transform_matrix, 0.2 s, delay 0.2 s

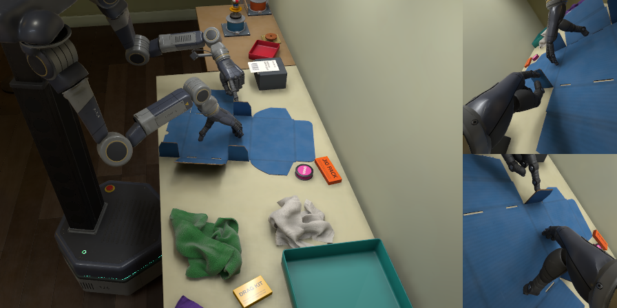R 495 -43 24, -14 -11 -98, 82 55 -18, 96, tips 15 -21 118, 21 115 119, 4 114 121, -13 116 116, -28 113 96. L 521 171 38, 19 -27 -94, -55 76 -33, 0, tips 33 -78 95, 34 -119 117, 6 -40 64, -10 -38 59, -22 -37 54. Base. Camera 652 -1177 1034, -7 72 -69, 99 10 0
right matrix: -0.562 0.815 -0.141 0.495 0.827 0.551 -0.109 -0.043 -0.011 -0.178 -0.984 0.024; gripper: 0.096; thumb: 0.015 -0.021 0.118; index: 0.021 0.115 0.119; middle: 0.004 0.114 0.121; ring: -0.013 0.116 0.116; little: -0.028 0.113 0.096
left matrix: -0.810 -0.554 0.194 0.521 -0.587 0.764 -0.269 0.171 0.001 -0.331 -0.943 0.038; gripper: 0.000; thumb: 0.033 -0.078 0.095; index: 0.034 -0.119 0.117; middle: 0.006 -0.040 0.064; ring: -0.010 -0.038 0.059; little: -0.022 -0.037 0.054
base: 0.000 0.000 0.000

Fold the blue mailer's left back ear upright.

right matrix: -0.567 0.800 -0.197 0.491 0.824 0.550 -0.136 -0.044 -0.001 -0.239 -0.971 0.012; thumb: 0.016 -0.022 0.118; index: 0.021 0.114 0.119; middle: 0.005 0.124 0.119
left matrix: -0.811 -0.584 0.047 0.523 -0.586 0.808 -0.066 0.112 0.000 -0.081 -0.997 0.028; index: 0.031 -0.118 0.118; ring: -0.010 -0.037 0.058; little: -0.022 -0.038 0.054
